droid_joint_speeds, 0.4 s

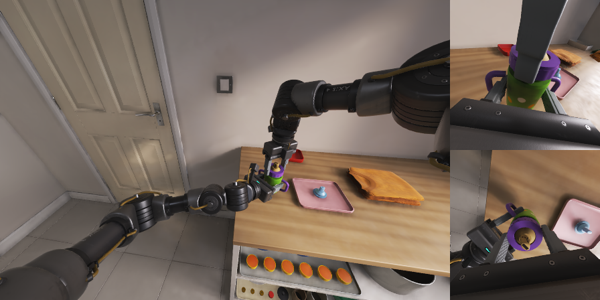R joints 122 5 -129 77 -62 38 -50, 602 -124 142, 0 0 -100, 50 -86 0, 66. L joints 57 13 -76 101 -4 -44 -118, 603 -126 79, 69 -68 -26, -71 -71 0, 64. Torso joints 628. Base. Camera 138 11 524, 83 11 -55, 13 -99 0

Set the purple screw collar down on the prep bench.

[0.01, 0.00, -0.01, 0.01, 0.01, 0.01, -1.98, 0.55, 0.04, 0.05, 0.02, -0.04, -0.16, 0.22, 0.08, 0.55, -0.003, 0.000, 0.000, 0.000]
